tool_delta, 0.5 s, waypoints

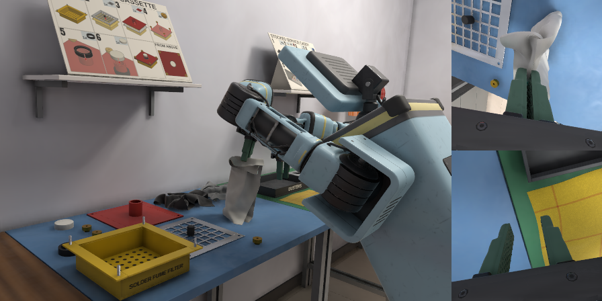R 236 307 1423, 1 100 0, 67 -1 74, 34. L 73 206 1206, -22 94 -26, 63 34 70, 3. Base. Camera 410, 1 15 99, 100 -4 0

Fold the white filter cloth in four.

R500500500 L500522503507501500497 B500500500
